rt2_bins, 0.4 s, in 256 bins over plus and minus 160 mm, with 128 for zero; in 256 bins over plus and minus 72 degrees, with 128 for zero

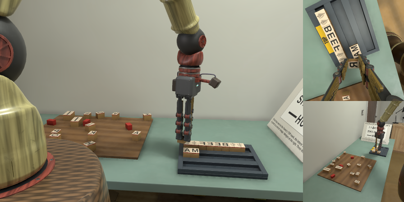R 374 -415 88, 1 2 -100, -82 58 1, 33. Base. Camera -392 -195 386, 96 -14 -25, -14 -99 0

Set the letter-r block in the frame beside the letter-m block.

0 104 87 121 128 128 157 209 128 128 128
